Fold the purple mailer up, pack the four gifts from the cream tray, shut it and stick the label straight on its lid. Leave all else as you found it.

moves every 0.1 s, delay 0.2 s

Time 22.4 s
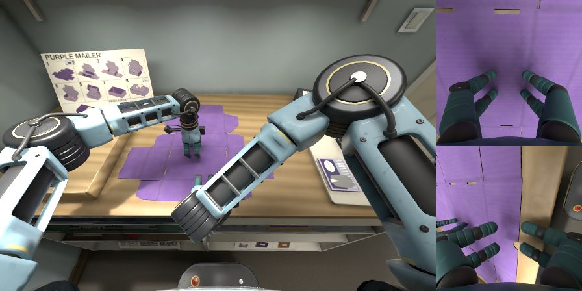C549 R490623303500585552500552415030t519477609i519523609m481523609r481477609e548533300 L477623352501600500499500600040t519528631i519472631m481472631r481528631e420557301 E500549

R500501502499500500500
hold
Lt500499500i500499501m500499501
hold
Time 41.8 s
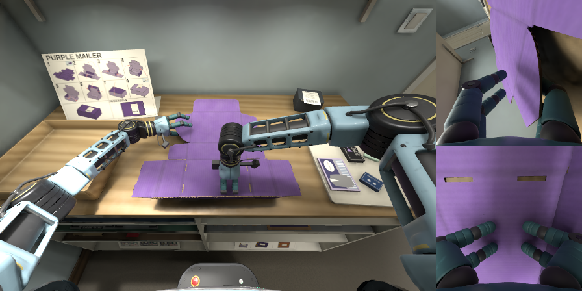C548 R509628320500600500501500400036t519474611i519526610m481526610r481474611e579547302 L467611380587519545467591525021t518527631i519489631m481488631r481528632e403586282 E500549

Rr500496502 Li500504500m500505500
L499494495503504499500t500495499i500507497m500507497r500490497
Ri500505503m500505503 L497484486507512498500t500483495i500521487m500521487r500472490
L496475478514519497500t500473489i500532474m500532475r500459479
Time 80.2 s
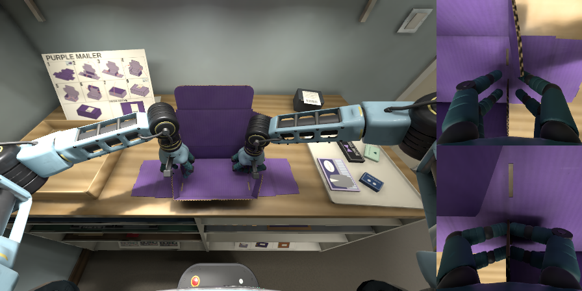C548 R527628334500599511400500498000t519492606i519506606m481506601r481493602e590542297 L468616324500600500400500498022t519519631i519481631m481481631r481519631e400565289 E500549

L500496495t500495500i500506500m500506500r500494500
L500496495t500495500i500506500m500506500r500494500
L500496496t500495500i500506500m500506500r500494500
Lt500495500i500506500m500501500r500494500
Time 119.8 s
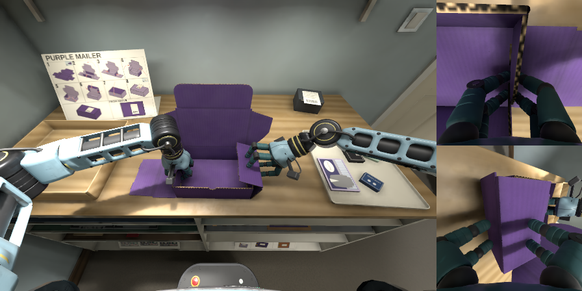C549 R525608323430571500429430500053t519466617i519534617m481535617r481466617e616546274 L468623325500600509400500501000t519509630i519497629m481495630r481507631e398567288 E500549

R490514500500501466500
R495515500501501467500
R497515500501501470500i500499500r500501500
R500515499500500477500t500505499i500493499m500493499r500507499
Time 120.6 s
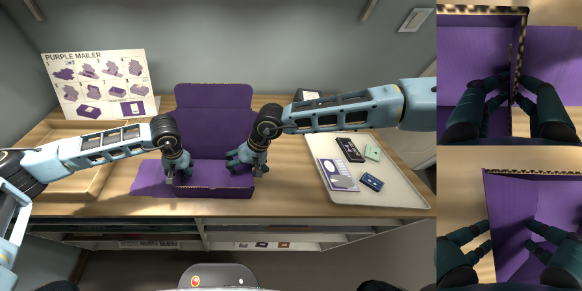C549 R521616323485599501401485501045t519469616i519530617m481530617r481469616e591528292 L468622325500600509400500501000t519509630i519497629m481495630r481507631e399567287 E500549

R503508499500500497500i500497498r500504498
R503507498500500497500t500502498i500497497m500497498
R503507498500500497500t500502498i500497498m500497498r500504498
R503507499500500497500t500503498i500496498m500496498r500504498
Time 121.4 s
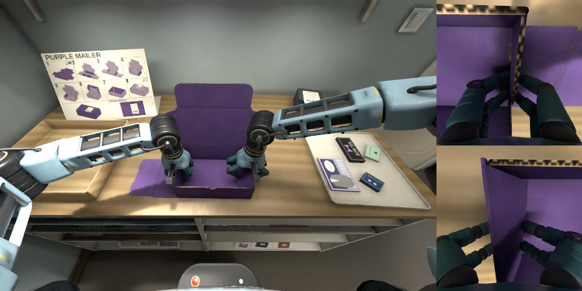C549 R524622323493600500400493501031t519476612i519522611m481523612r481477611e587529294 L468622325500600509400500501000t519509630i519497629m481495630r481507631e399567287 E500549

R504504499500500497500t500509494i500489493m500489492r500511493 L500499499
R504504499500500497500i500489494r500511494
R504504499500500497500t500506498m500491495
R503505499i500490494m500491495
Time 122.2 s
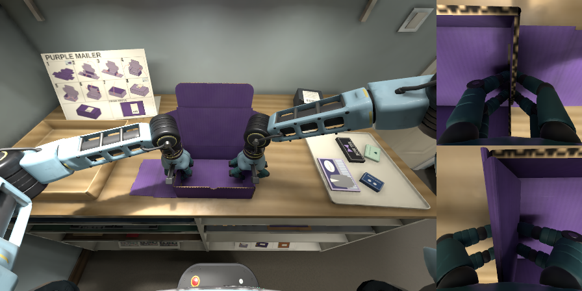C549 R526624323500600500400500502016t519484607i519516607m481516607r481485605e585529295 L468622325500600509400500501000t519509630i519497629m481495630r481507631e399567287 E500549

R500512499
R500513499t500504497i500496498m500497499r500507498
R500514499i500496498m500496498r500508496
Rt500504496i500496498
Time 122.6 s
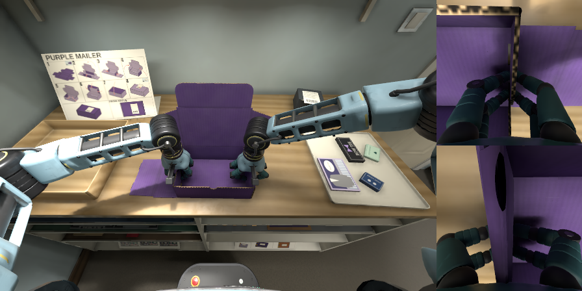C549 R526627324500600501400500501008t519486606i519510603m481510603r481487604e584530296 L468622326500600509400500501000t519509630i519497629m481495630r481507631e399567288 E500549

Rt500503498i500497499r500506498 Lt499473484i500535471m500538467
R499513499t500501499i500501500m500501500r500502500
Rt500499500r500500501
Rt500499500i500501500
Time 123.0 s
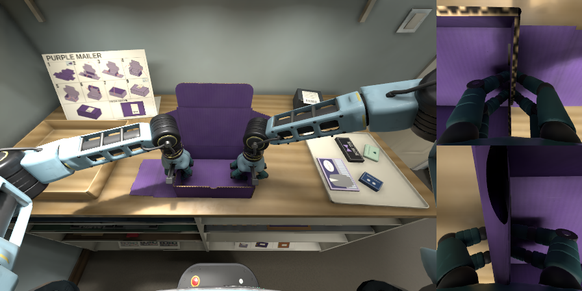C548 R526627324501600501400501501005t519487606i519508602m481508602r481487603e584531297 L468622326500600509400500501000t519509630i519497629m481495630r481507631e399567289 E500549

Rt500501500
hold
hold
R500505498
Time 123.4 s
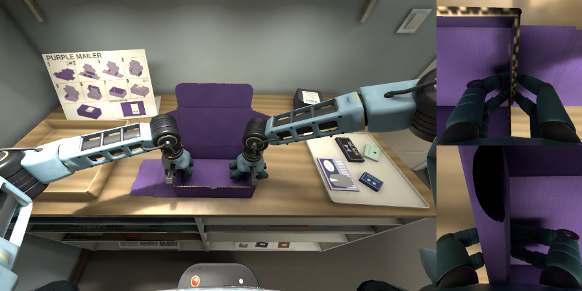C548 R526628324501600501400501501008t519485607i519509602m481509602r481485604e584531297 L468622326500600509400500501000t519509630i519497629m481495630r481507631e399567289 E500549

R501500497r500503499
R503499498t500502499 L503500500
R506499498 L506499500
R509498498r500504498 L510499498
R511498498t500502499 L512499498
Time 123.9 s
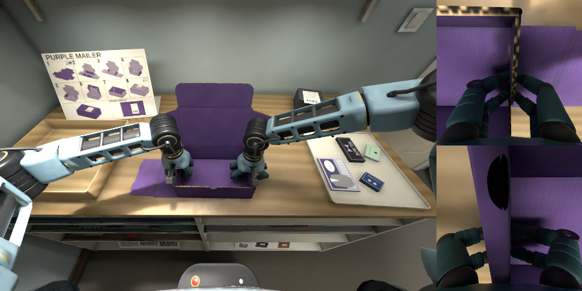C549 R527627323501600500400501501008t519486607i519509603m481509603r481486604e585530296 L468622325500600509400500501000t519509630i519497629m481495630r481507631e399567288 E500549

R511498498 L511499498
R509497499t500496499i500507500m500507501r500497499 L509499499t500479489i500528480m500531478r500468478
R505495499t500488503i500515506m500516506r500490505 Lt500493497i500511495m500512494r500488494
R502491499t500486504i500518507m500518507r500487507 L503497499t500501500i500499500m500499500r500501500
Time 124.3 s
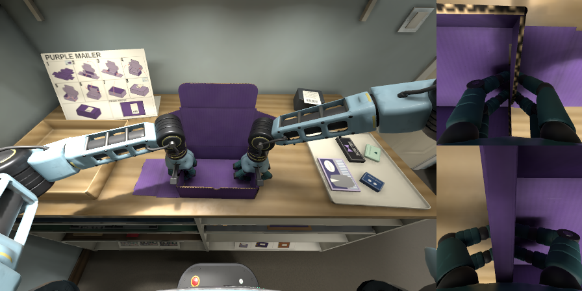C549 R529627323500600500400500501007t519487606i519510603m481510603r481487604e587530294 L471622325500600509400500501000t519509630i519497629m481495630r481507631e401567289 E500549

R501482499t500492503i500511506m500511506r500489506 L501496499t500503500i500497500m500497500r500503500
R500471499r500495503 L500495499t500504500i500495500m500495500r500504500
R500455499r500498500 L500496499500500500500t500517500i500479501m500480500r500518500
R497445499500500501500e507477485 L500493499t500518500i500478501m500480500r500519500e500494501
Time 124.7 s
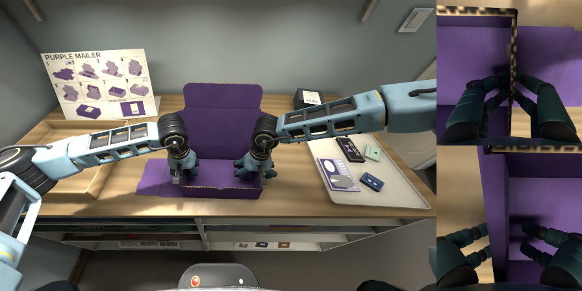C549 R531622323500600500400500501035t519474610i519525610m481525610r481474611e590528292 L473621325500600509400500501002t519512631i519494630m481492631r481510631e402567290 E500549

R485450498500500505500t500499501 L498479499498500500500t500511500i500483501m500485500r500514500
R469463498500500511500 L495462498495500500500
R454482499500500517500 L489447498493500499500
R446500500500500521500 L481442498493500498500i500499500
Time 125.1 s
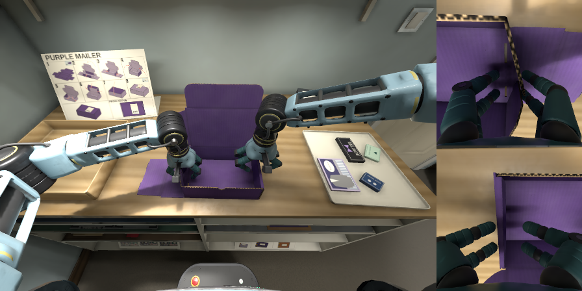C549 R529608323498600501400498501036t519474610i519526610m481526610r481474610e592523288 L472619325500600509400500501037t519528631i519475631m481474631r481527631e402566290 E500549

R454523500500500517500 L464451498494501495500
R468543500500500511500 L447465497496501492500
R482551499 L441478497498501490500
R492549499 L445485497500500491500
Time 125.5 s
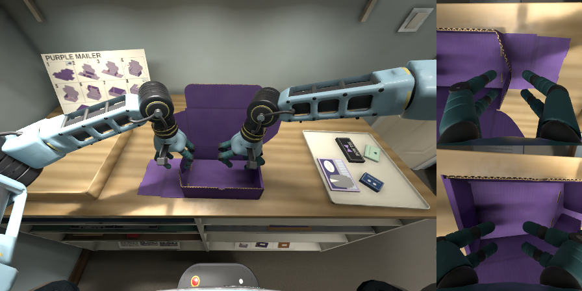C549 R513606323479598501402479501036t519473611i519526610m481526610r481474610e589525291 L466601325503600502400503501040t519528631i519472631m481472631r481528631e398559288 E500549

R498539498 L463491497500500494500
R501528498
R502521499
R502517499
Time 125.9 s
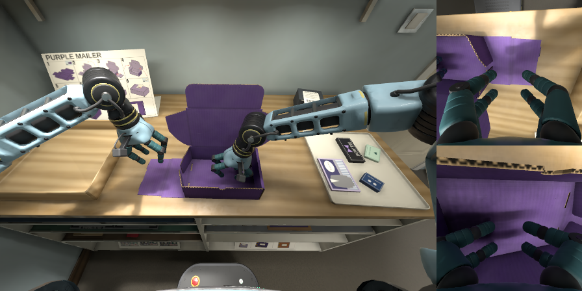C549 R509622323475597500403475501036t519473611i519526610m481526610r481474610e585533296 L449595324514599501401514502040t519528631i519472631m481472631r481529631e386557275 E500549

R501512499
Rr500499501
hold
hold
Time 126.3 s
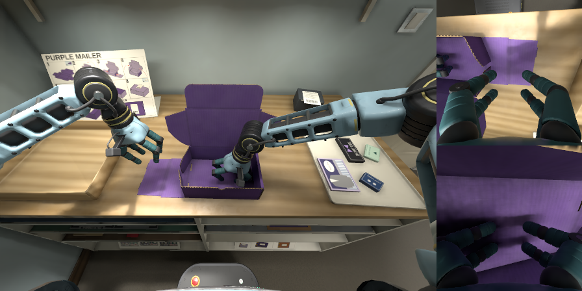C549 R509627324475597501403475501034t519475609i519526610m481526610r481475609e584535298 L447595324514599500401514502040t519528631i519472631m481472631r481529631e384557274 E500549

Rt500497503r500497503 L500500500
hold
Rt500496504r500496504 L499500500
hold
Rt500495504
Rt500495504r500495504
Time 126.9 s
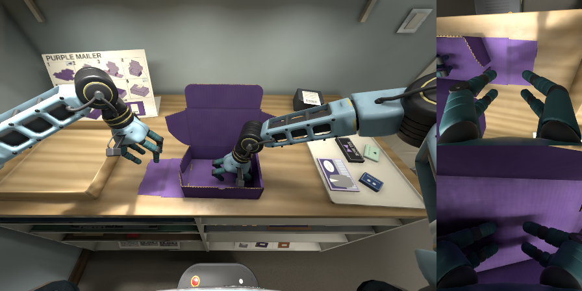C548 R509627324475597501403475501034t519475609i519526610m481526610r481475609e583535298 L447595324514599500401514502040t519528631i519472631m481472631r481529631e384557274 E500549

Rt500495504
hold
Rt500495504r500495504
Lt500502501i500498501m500498501r500501500
Rt500494504r500495504 Lt500511503i500489503m500489503r500511502
Rr500495504 Lt500524503i500475503m500475503r500524503
Rt500494504 Lt500528500i500468500m500468500r500532500
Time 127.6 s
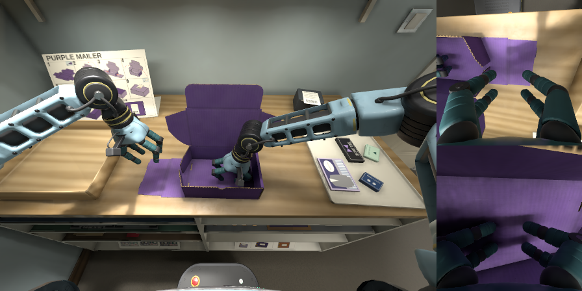C548 R509627324475597501403475501035t518475610i519526610m481526610r481474610e583535298 L447595324514599500401514502042t519530631i519471631m481471631r481529631e384557274 E500549

Lt500526497i500472497m500472497r500528497
Rr500494503 Lm500483497r500517497
hold
Rt500494504
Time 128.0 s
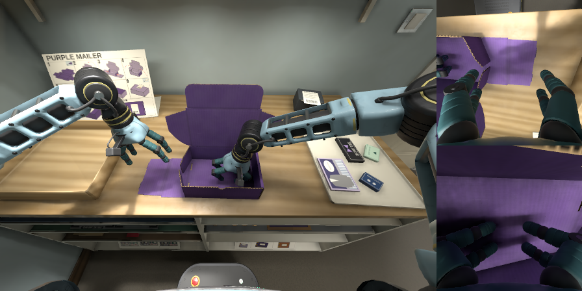C548 R509627324475597501403475501035t519474610i519526610m481526610r481474611e583535298 L447595324514599500401514502106t519562632i519439633m481439632r481561632e384557274 E500549

Rt500493504
R501508499 L500501500t500488500i500512500m500512500r500488500
R501510499r500495503 L499502500500500498500m500512500r500488500
L497504500500500497500t500489500i500511500m500511500r500490500
Rr500495504 L496505500500500496500t500489499i500510499m500510499r500490499
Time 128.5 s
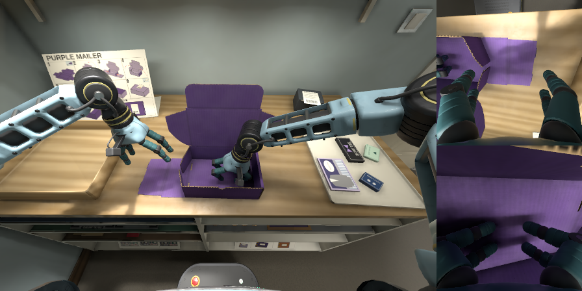C548 R509627324475597501403475501036t518474611i519526610m481526610r481474611e583535298 L447595324514599500401514502102t519559632i519440632m481440632r481560632e384557274 E500549

Rr500494504 L494507501500500495500t500489497i500511499m500510500r500490500
L494508501500500494500t500488491i500511494m500511495r500490496
Rt500492505 L493509501500500493500t500483482i500513487m500511488r500489489
L493510501500500492500t500485484i500516483m500517482r500485484
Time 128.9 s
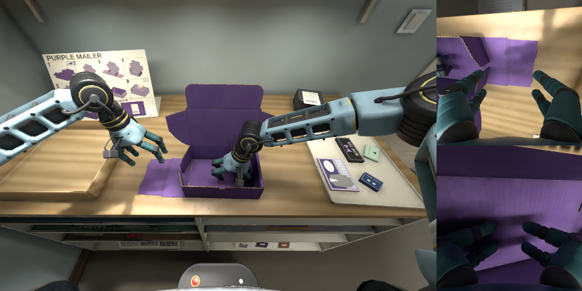C548 R509627324476597501403476501035t518474610i519526610m481526610r481474610e583535299 L445597325520598500402520502070t519542628i519455630m481455631r481546631e382558271 E500549

L492511501500500492500t500489488i500513485m500514484r500485484
L492511501500500492500t500491494i500510490m500511489r500489488
L491511501500500492500t500491497i500509493m500509493r500491491
Rt500491505 L491511501499500491500t500491498i500508496m500508496r500492495
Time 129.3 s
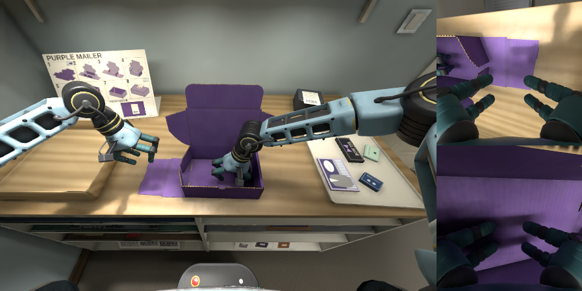C548 R509627324476597501403476501035t519474610i519526610m481526610r481474611e583535299 L443601325529596500404529502037t519525610i519472613m481472613r481529614e380559266 E500549

L492512502500501491500i500509498m500509498r500491498
L492512501500501491500i500501498m500501498r500498498
L492512501500500491500t500493497i500508495m500508495r500491495
L492511501500500491500t500499500i500503499m500503499r500497499
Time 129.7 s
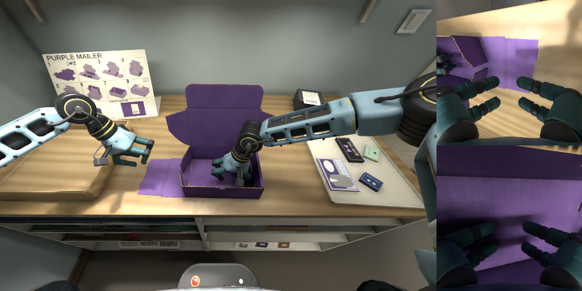C548 R509627324476597501403476501035t518474610i519526610m481526610r481474611e583535299 L440604325538592499408538502020t519517609i519480609m481480609r481521609e378559262 E500549

L493511501500500492500t500496498i500509496m500509496r500491496
Rt500490505r500494504 L493511501500500494500t500503501i500500502m500501502r500499502
L494512501500500496500t500503501
L494513501t500503502
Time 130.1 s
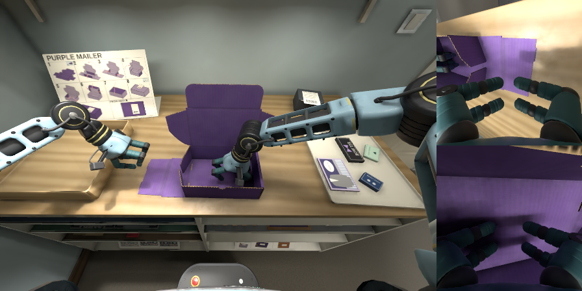C548 R509627324476597501403476501036t518474611i519526610m481526610r481474611e583535299 L437609326548588499412548503010t519513607i519487606m481486606r481514606e377560258 E500549

L495513500
L496513500m500499501r500501501
L496512500i500500501
L496512500
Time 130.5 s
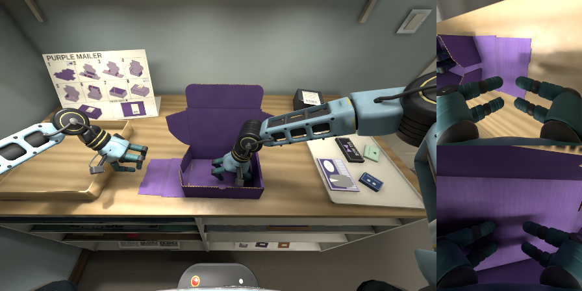C548 R509627324476597501403476501036t519474611i519526610m481526610r481474611e583535299 L435613326550587499413550503016t519516609i519484608m481485609r481515609e377561257 E500549

L497512500
Rt500490505 L498511500
L498510501
Rt500489505 L498509501
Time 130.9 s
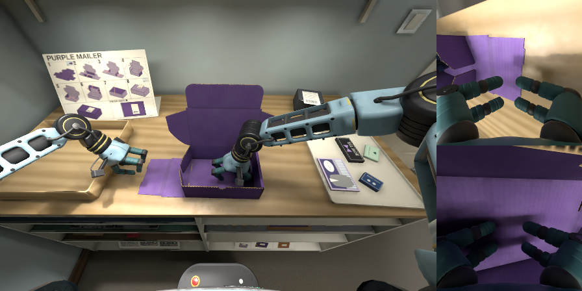C548 R509627324476597501403476501036t519474611i519526610m481526610r481474611e583535299 L434617326550587499413550503016t519516609i519484609m481484609r481516609e377561257 E500549

L498507500
L499506500
L500504500
hold
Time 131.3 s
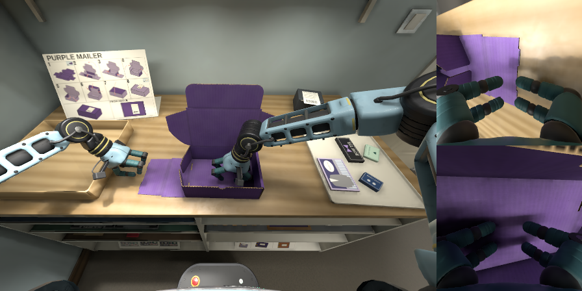C548 R509627324476597501403476501036t518474611i519526610m481526610r481473611e583535299 L433620326550587499413550503016t519516609i519484609m481484609r481516609e377562257 E500549

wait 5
L502500501
Rt500489505
hold
hold
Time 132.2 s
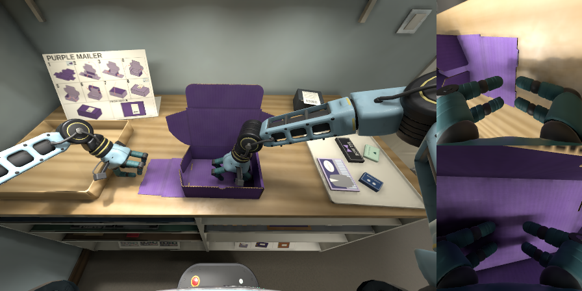C548 R509627324476597501403476501036t519474611i519526610m481526610r481473611e583535299 L433621326550587499413550503016t519516609i519484609m481484609r481516609e377562257 E500549

L503508500
L504515500
L505519500
L506517500
L507512500
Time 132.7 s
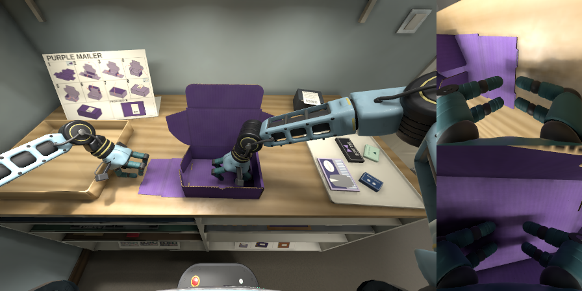C548 R509627324476597501403476501036t519474611i519526610m481526610r481473611e583535299 L433623326550587499413550503016t519516609i519484609m481484609r481516609e377563257 E500549

Rt500488505 L509506500
L510502500
L511500499
Rr500495503 L511500500
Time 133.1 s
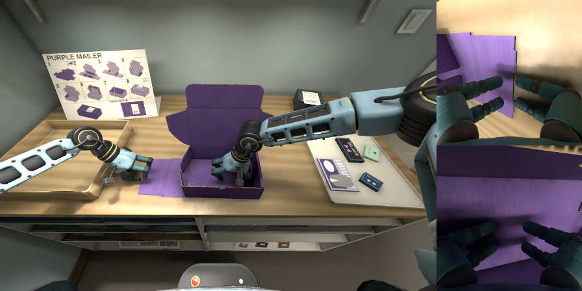C548 R509627324476597501403476501036t519474611i519526610m481526610r481473611e583535299 L435628326550587499413550503015t519516609i519484609m481484609r481516609e378564258 E500549

L510500500500500498500
L509497500500500492500
L508493500499500484500
L507490500499500477500t500499499i500501499m500501499
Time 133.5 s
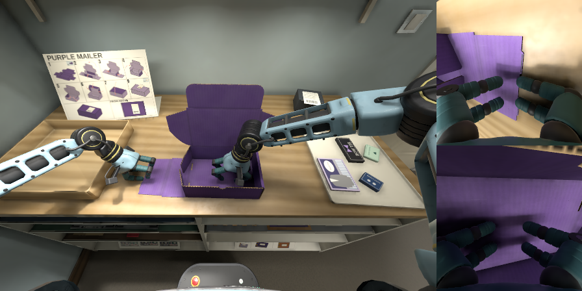C548 R509627324476597501403476501036t519473611i519526610m481526610r481473611e584535299 L438627326550587499413550502017t519517609i519484609m481484609r481517609e378565259 E500549

L507487500499500474500t500496498i500503498m500503498r500495497
Rt500489504 L509483500500500476500t500495497i500505497m500504497r500493496
L512480500500500480500i500504498m500504498
L517478500500500490500i500502499
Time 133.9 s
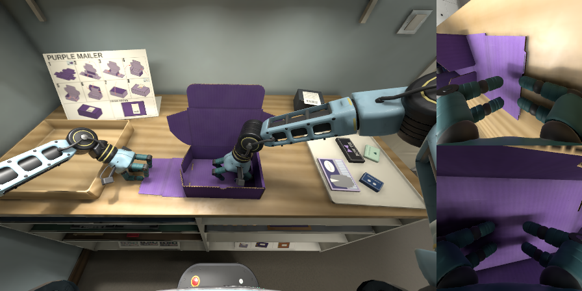C548 R510627324476597501403476501037t519473611i519526610m481526610r481473611e585535299 L439624326567574498426567502019t519520609i519485608m481485608r481520610e378565257 E500549

L520480500500500498500
L518486500t500498501i500501500r500496500
Rr500496502 L514494500t500498500i500502499m500501499r500497499
Rt500490504 Lt500498500r500497499
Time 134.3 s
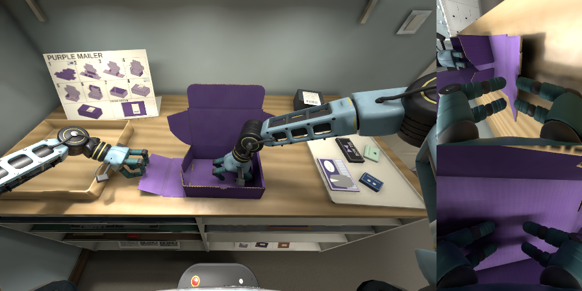C548 R510627324476597501403476501037t519473611i519526610m481526610r481473611e585535299 L441617326577564498436577502011t519515606i519488607m481489607r481514606e378564256 E500549

Lt500500501i500499500m500499500r500500501
Lt500502502i500498501m500498501r500501502
Li500497502m500497502r500503503
Lt500503503i500497502
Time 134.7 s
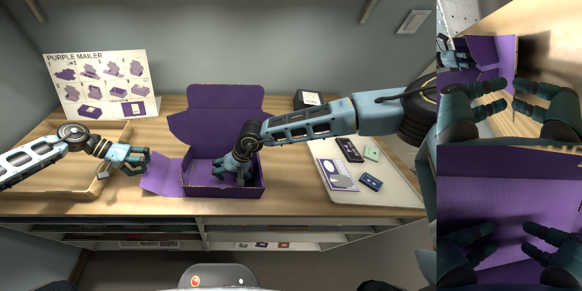C548 R509627324476597501403476501036t519473611i519526610m481526610r481473611e584535299 L443614326576564498436576502006t519511606i519490606m481489606r481511605e377564256 E500549

L511501500500500503500t500504503m500498502r500504503
L519498500500500508500i500498501m500498501
Rr500496502 L529498499500500513500
L537501499501500516500e506501517
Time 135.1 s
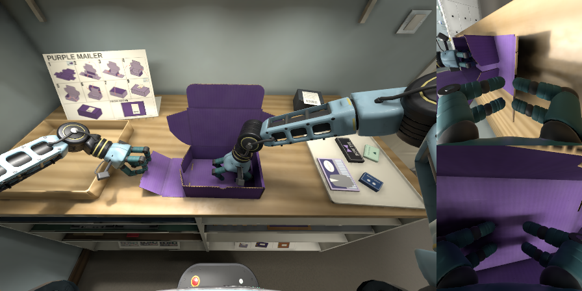C548 R509627324476597501403476501036t519473611i519526610m481526610r481473611e584535299 L443614326576565498435576502009t519512606i519486608m481487608r481511606e377564256 E500549

L542506499501500517500e509502523
Rr500497502 L543511499500500518500
L532515499500500519500t500505504i500505499m500506499r500500502
L512517500501499521500t500506504i500509497m500509497r500494498
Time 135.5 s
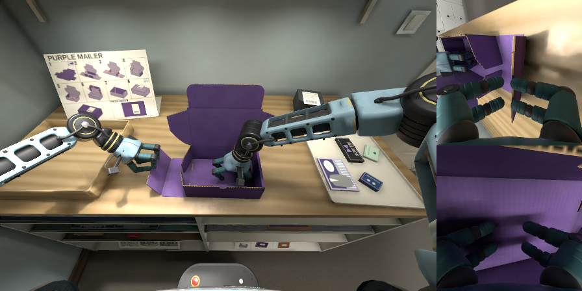C548 R509627325476597501403476501036t519473611i519526610m481526610r481473611e584536299 L452611326562579498421562503004t519506604i519485608m481485608r481513607e380564265 E500549

Rr500496503 L495511501503499522500t500501501
L487506500502500523500t500497499i500505498
L487505500501500519500r500496499
L492503500501500512500m500502499
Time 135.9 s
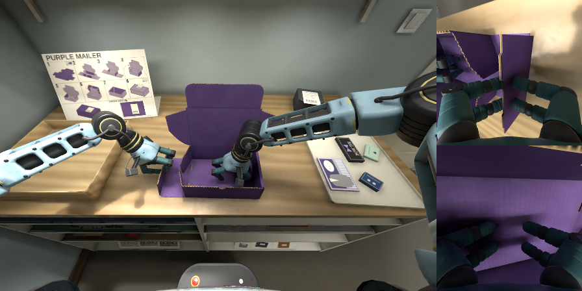C548 R509627324476597501403476501036t519474610i519526610m481526610r481474610e583535299 L455616325541591499409541502003t519511607i519491607m481491607r481510606e383564270 E500549

Lt500498500i500503500m500503500r500498501
Rt500489505
Rr500495503 Lt500498499
Li500502499
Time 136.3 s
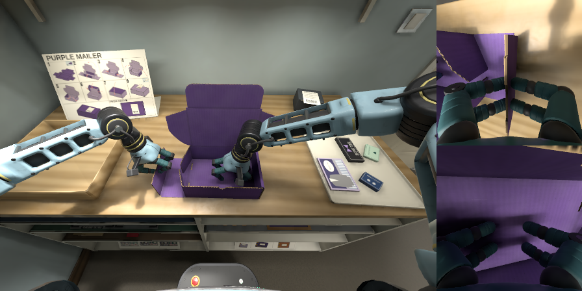C548 R509627324476597501403476501036t519474610i519526610m481526610r481474610e583535299 L452617325528596500404528503000t519509606i519492607m481493607r481508606e383563271 E500549

hold
hold
L507489500499500503500
Rt500488505 L514477500499500506500
Rr500495503 L524468500500500512500r500498499
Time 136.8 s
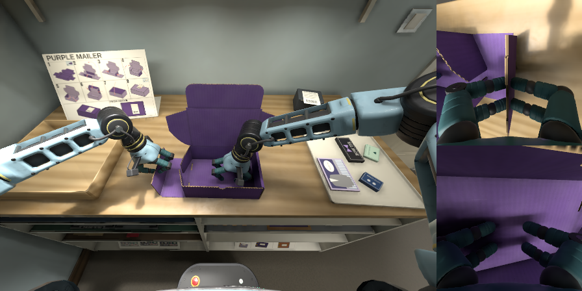C548 R509627324476597500403476501036t519474610i519526610m481526610r481474610e583535299 L452616325527596500404527503000t519508606i519493608m481493608r481509607e384563272 E500549

L531467499501500516500t500498498
Rr500495503 L539472499501500520500
L544478499500500521500
L549485499500500521500m500503496
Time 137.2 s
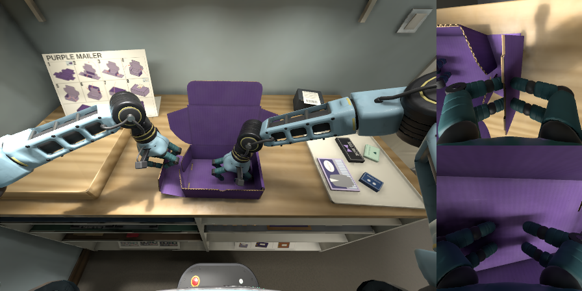C548 R509627324476597500403476501036t519474611i519526610m481526610r481474611e583535298 L461606325511599500401511503001t519509606i519492609m481492609r481510608e392561283 E500549

Rr500495503 L550492499501500520500t500499501i500504497m500504497r500496498e561481542
L547499498501500518500i500504498m500504498e560475534
Re501506501 L541502499501500515500t500499504i500502502m500502503r500498503e555472525
L526502499t500498503m500501502r500497503e536481514
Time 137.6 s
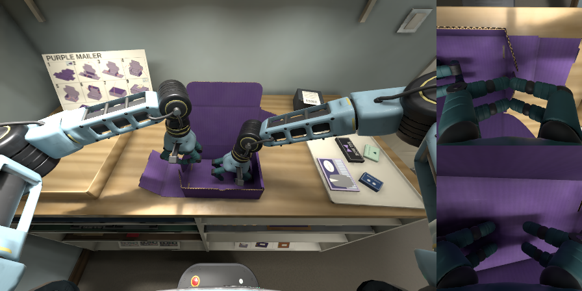C548 R509627324476597500403476501036t519474611i519526610m481526610r481474611e583535299 L476603325488599500401488503000t519507606i519494607m481495607r481507606e412555298 E500549

Lt500497502e516490505
Rt500488505e500504501 Lt500499499i500503498m500503498r500498498
Lt500498498i500506496m500506496r500496496
Li500505496m500505497r500497497
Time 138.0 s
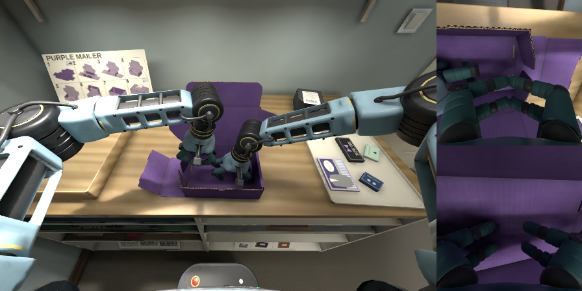C548 R509626324476597501403476501036t519474611i519526610m481526610r481474611e583534299 L483603325479598501402479502000t519506609i519493611m481494610r481507610e421550302 E500549

L501501500500500500500t500498499i500505497r500497498
Lt500499499i500504497m500503497
Lr500498498
R500500500500500500500 Li500503497m500503498
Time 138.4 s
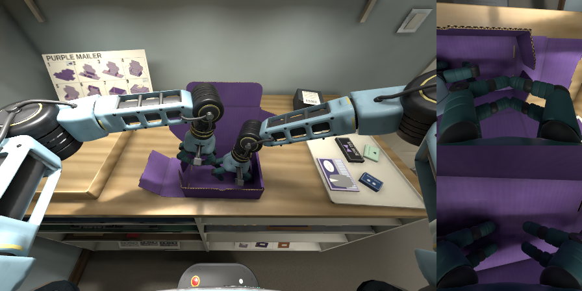C548 R509627324476597501403476501036t519474611i519526610m481526610r481474611e583535299 L483603325480598501402480502000t519506609i519494610m481495610r481507609e421549302 E500549

Lt500499499
Rr500496503
Rt500491503 Lm500502498
Rt500492502 Lt500500499
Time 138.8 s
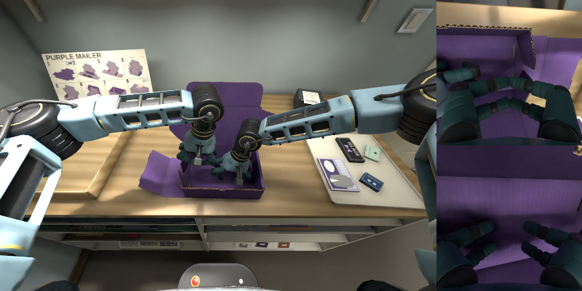C549 R509626324477597500403477501039t519471613i519526610m481526610r481471613e582534298 L483603324480598501402480502000t519507608i519494610m481495609r481507609e421549301 E500549

Rt500492503r500498502 Li500502498
R503508499500500502500t500503499i500494498m500493497r500507498
R504515498500500503500t500509496i500488494m500487494r500514494 L501500499t500499500r500498498
R504516498501500504500t500512494i500485492m500485492r500517491
R501513498i500492496m500493496r500510493 L501501499m500502498r500499499
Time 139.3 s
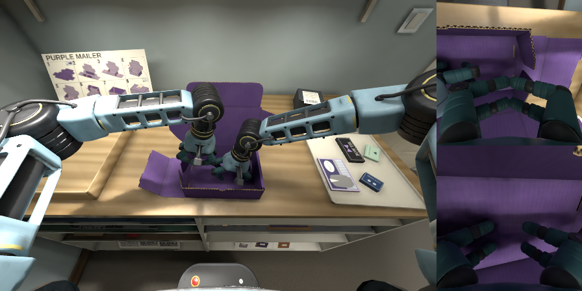C549 R509627324476597500403476501029t519476610i519521608m481521608r481477611e583535298 L483603324480598501402480502000t519507608i519494609m481494609r481507609e421549301 E500549

Rt500499501i500501502m500502502r500500499
Rt500491503i500512506m500512506r500489504
Rt500487505i500513506m500513506r500488506
Rt500486505 L499500500
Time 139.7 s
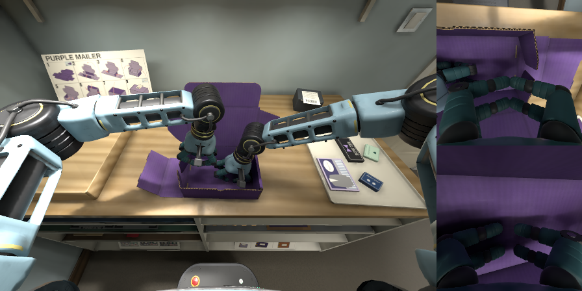C548 R509629324473596501404473501015t519483607i519515606m481515606r481485606e584536298 L483603324479598501402479502000t519507608i519494609m481494609r481507609e421549302 E500549

Rt500486506r500491505
Rt500486506r500491505
Rt500485506r500490505
Rt500485506r500490505
